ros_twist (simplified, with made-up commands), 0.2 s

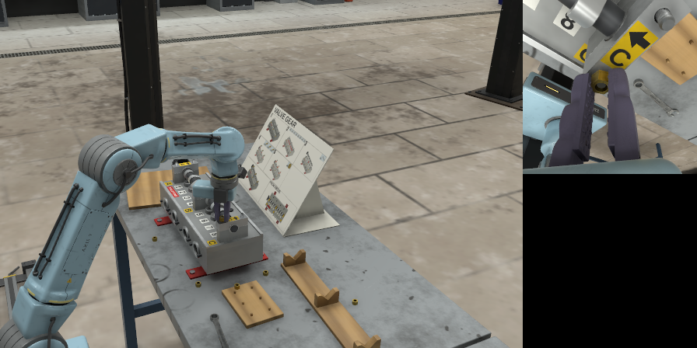R 556 190 184, -1 0 -100, 79 -61 -1, 12. Base. Camera 83 -1005 922, 39 81 -43, 90 -43 1

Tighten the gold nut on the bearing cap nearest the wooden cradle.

twist: {linear: {x: -0.007, y: -0.010, z: 0.000}, angular: {x: 0.00, y: 0.00, z: -1.70}}
gripper: {position: 0.000}
cmd_vel: {linear: {x: 0.000, y: 0.000}, angular: {z: 0.00}}
